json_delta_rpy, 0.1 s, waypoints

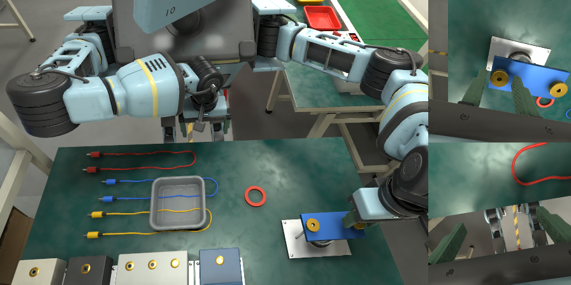R 305 33 47, 0 1 -100, 0 -100 -1, 110. L 627 322 135, 0 -1 -100, -6 -100 1, 40. Base. Camera 739 -3 644, -55 8 -83, 11 99 2

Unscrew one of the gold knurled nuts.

{"right": {"position": {"x": 0.0, "y": 0.2, "z": -0.1}, "rotation": {"roll": -0.4, "pitch": -0.2, "yaw": 0.0}}, "left": {"position": {"x": 0.0, "y": 0.1, "z": -4.0}, "rotation": {"roll": 0.0, "pitch": 0.0, "yaw": -0.1}}, "base": {"forward": -0.4, "left": -0.1, "turn_left": 0.0}}
